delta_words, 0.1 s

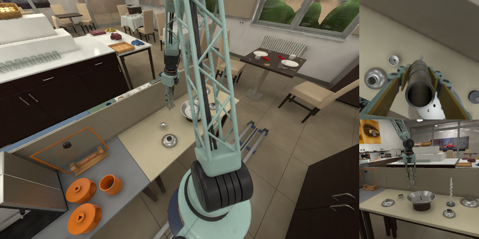R -81 640 786, -8 100 4, 47 0 88, 51. Camera 1628, 0 76 66, 100 0 0

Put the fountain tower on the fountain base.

R right 53 up 13 away 1 tipnear 1 ccw 7 tipright 1 close 14
